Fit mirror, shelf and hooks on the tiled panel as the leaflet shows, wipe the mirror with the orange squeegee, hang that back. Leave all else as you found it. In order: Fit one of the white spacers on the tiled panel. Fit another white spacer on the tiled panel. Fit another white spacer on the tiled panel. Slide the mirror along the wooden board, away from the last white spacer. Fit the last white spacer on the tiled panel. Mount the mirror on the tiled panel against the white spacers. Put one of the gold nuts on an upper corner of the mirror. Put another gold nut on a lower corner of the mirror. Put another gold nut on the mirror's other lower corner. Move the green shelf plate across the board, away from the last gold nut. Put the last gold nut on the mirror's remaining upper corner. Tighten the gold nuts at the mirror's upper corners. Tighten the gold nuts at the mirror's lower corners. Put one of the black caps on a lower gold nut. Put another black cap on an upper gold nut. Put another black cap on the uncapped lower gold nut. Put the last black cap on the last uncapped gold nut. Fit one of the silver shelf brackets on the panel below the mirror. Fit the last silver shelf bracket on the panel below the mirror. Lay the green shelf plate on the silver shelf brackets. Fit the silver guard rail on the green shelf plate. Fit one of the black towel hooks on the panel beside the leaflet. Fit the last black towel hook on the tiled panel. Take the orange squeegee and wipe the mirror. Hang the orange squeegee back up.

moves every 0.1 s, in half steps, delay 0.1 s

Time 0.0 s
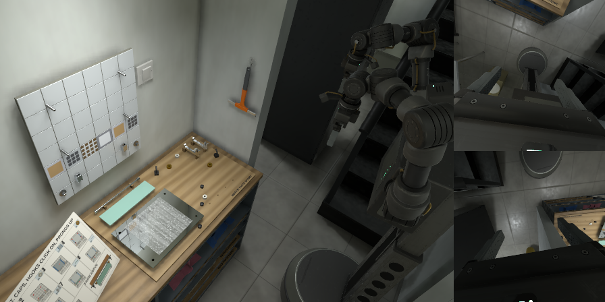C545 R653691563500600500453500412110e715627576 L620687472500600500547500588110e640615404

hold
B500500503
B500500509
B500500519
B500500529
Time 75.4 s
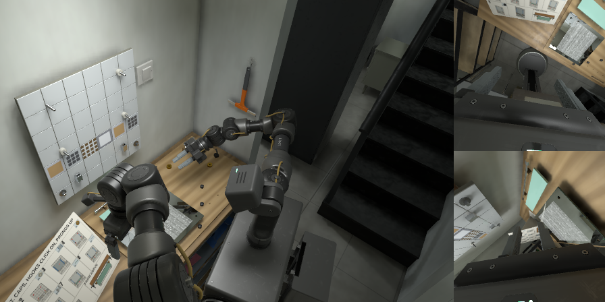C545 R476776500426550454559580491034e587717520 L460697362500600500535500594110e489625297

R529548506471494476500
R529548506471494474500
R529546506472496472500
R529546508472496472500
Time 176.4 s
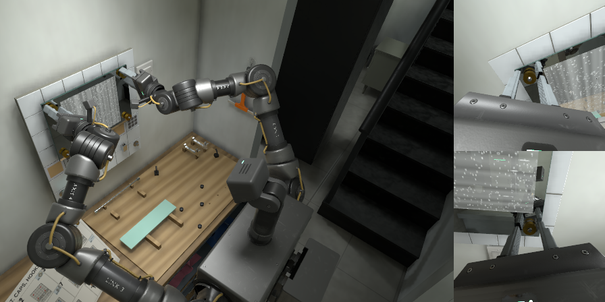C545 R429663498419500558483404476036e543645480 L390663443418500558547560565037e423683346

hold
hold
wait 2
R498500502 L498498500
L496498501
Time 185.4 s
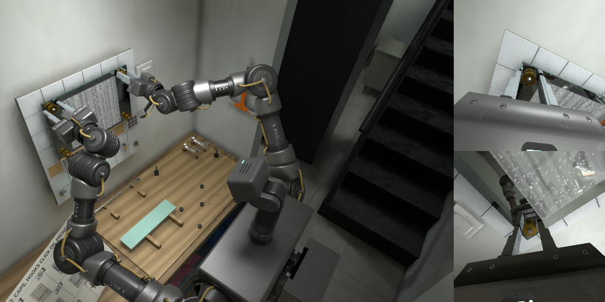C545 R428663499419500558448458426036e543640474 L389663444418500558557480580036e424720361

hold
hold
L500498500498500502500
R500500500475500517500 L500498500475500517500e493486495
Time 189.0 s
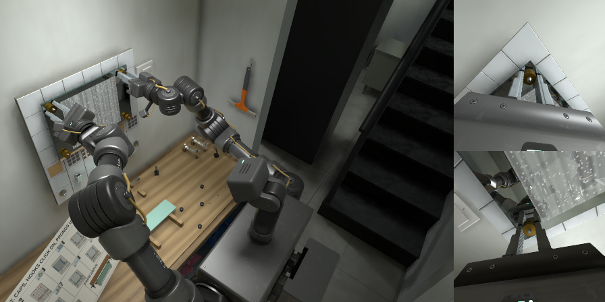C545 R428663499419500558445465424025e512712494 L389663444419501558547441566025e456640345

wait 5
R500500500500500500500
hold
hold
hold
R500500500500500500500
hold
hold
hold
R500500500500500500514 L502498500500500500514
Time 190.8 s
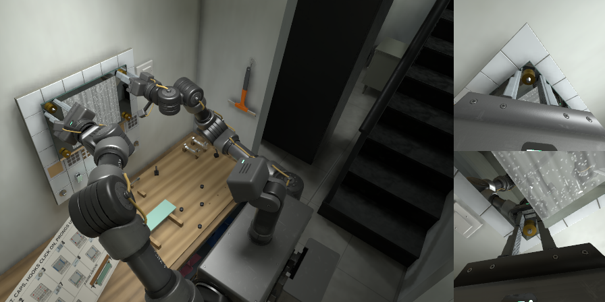C545 R428663499419500558447459426036e511713494 L389662444419501558546440566036e456639345

R500500498529500480500 L500500500527500481500
R498500498565500454500 L500502500563500456500
R500500500589500438500e535434527 L500502500589500438500
R500500500594500432500 L498500498596500432500
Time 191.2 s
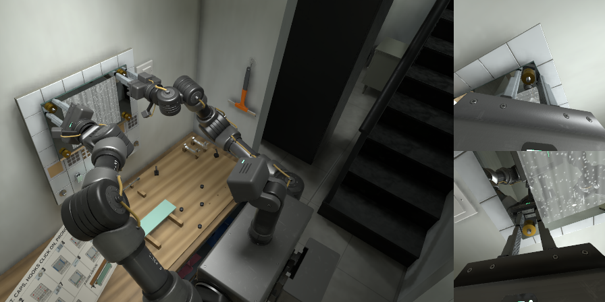C545 R428663499419500558442494419036e513710496 L389662444419500558532417545036e452642344

R500500500596500430500 L500498498598500433500
R500498500594500432500e538432515 L500498500596500432500
R500498500596500432500 L500500500596500432500
R502500500594500432500 L500500500596500434500
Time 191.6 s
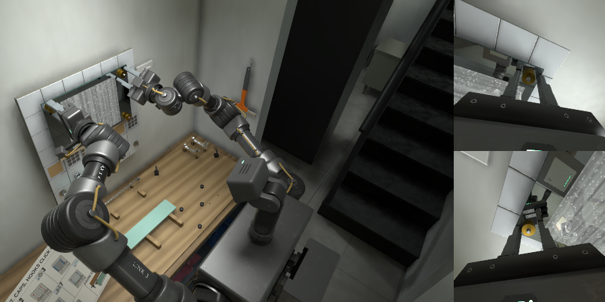C545 R428663499419499558458570443036e521696500 L389662444419500558485403479036e442650341

R500500500594500432500 L500500500596500434500e462546499
R500500500596500432500 L500500500596500432500
R500500500594500432500 L500498500596500432500
R502500500596500430500e527444494 L500500500596500432500
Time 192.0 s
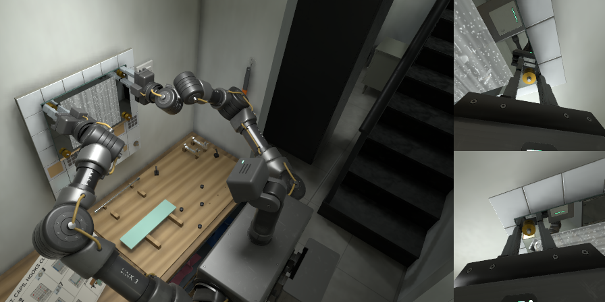C545 R428663499419499558501600503036e527684501 L389662444419500558449453428036e433660341

R502498500596500430500 L500500500596500432500
R500498498594500432500 L500500500596500434500
R500500498594500432500 L500500500596498432500
R500500500596500432500e522454485 L500500500596498432500
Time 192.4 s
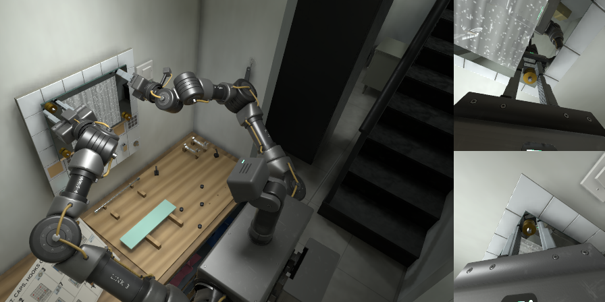C545 R428663499419500558544564562036e532674499 L389662444419500558445534423036e427671343

R500500500596498432500 L500498500596500434500
R502498500596498432500 L502498500596500434500e483564520
R500498498594500432500 L502498500596500434500
R500500498594500432500 L500500500596500432500
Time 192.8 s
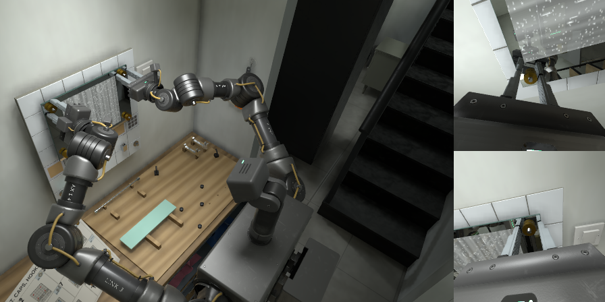C545 R428663499418500558557486581036e537665496 L389662444418500558478593469036e422685347

R500500498596500432500 L498502500596500432500
R500500500596500432500e516456472 L500502500596500432500
R500500500596500432500 L502500500596498434500
R502498500596500432500 L502498500596498434500
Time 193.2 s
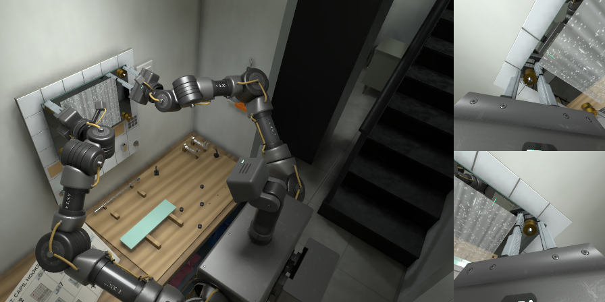C545 R428663499418500558533417546036e539657491 L389663444419501558526590535036e421700353

R502498498594500432500 L502498500596500434500
R502500498596500432500e509458461 L502500500596500434500e508550517
R500500500596500432500 L502500500596500434500
R500500500596500432500 L502498498596500434500
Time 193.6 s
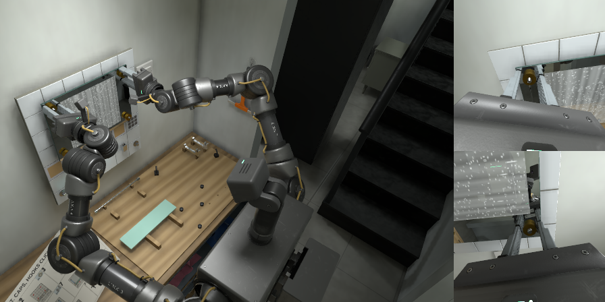C545 R428663499419500558487403481036e541648484 L389663444419501558556528578036e423714359

R502498500594500432500 L502498498596500434500
R502500500594500434500 L502498500594498436500
R500498498569500451500 L502498502569498453500
hold
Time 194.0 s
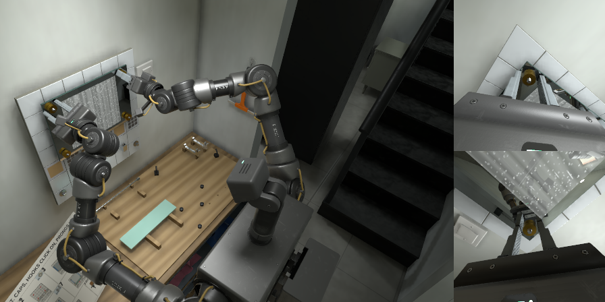C545 R428663499418500558450450429036e542641476 L389662444419501558550450570036e425721363

R500500500507500495500 L500500500506500497500
hold
hold
R502498500498500500480 L500500500500500500480
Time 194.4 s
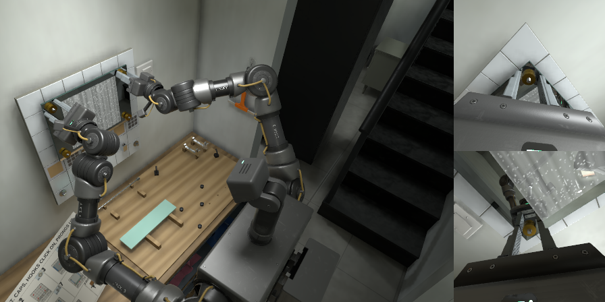C545 R428663499418500558448458426036e542640474 L389663444419500558547442567036e426722364

hold
hold
hold
L502498500
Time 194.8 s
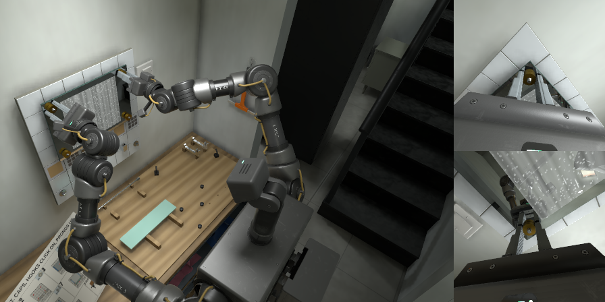C545 R428663499418500558447458426025e543640474 L389663444419501558547442567025e426723364

hold
R500500500489500509500 L502498500489500509500
R500502500455500532500 L502498500455500534500
R500502500424500556500e496524532 L502498500422500556500
R500502500406500566500 L502498500406500566500e485462480
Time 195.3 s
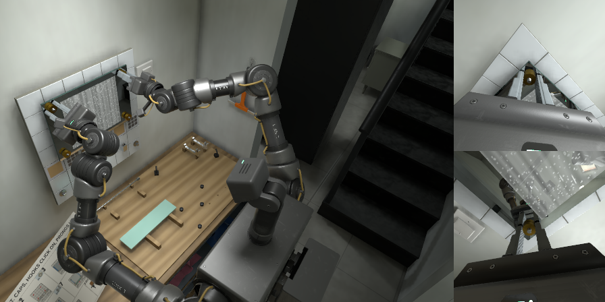C545 R428663499418500558452444432025e543641476 L389663444419500558552456573025e425721363

R498502500402500567500 L502498500404500568500
R498502500402500567500 L500498498404500568500
R498500500402500569500 L500498498404500568500
R498500500402500569500 L500498498404500568500e492438473
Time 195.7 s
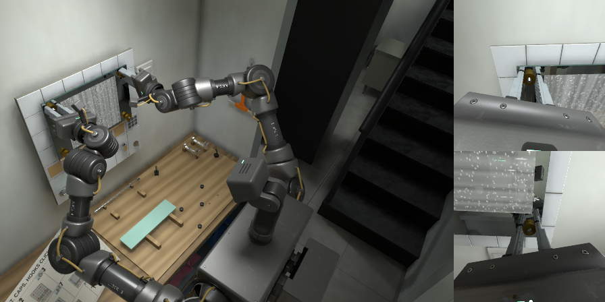C545 R428663499419500558490401486025e541648484 L389663444418501558554535576025e423714359

R498500500404500568500 L500498498406500568500
R500500500404500570500 L500498498404500568500
R500500500402500569500e488540529 L500496498404500568500
R500500500404500570500 L500496498406500568500
